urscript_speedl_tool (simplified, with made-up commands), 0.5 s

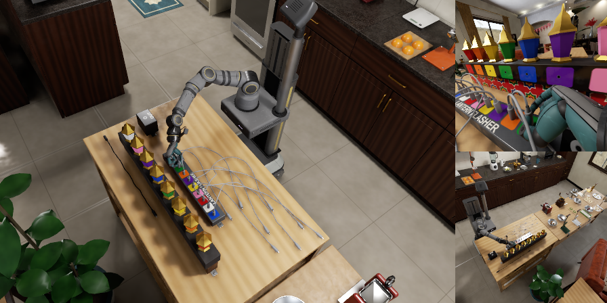R -151 1383 945, 55 62 -56, -72 1 -69, 3, tips 15 27 91, 15 48 92, 5 38 54. Base. Camera 1444, 4 80 60, 100 -5 0

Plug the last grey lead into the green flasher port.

speedl(in_tool([-0.008, -0.001, 0.008, 0.00, 0.00, 0.00]), a=5)
rq_move(255)
set_thumb([0.000, 0.002, -0.002])
set_index([0.000, -0.001, -0.002])
set_middle([0.000, 0.000, -0.002])
set_base([0.000, 0.000, 0.000])
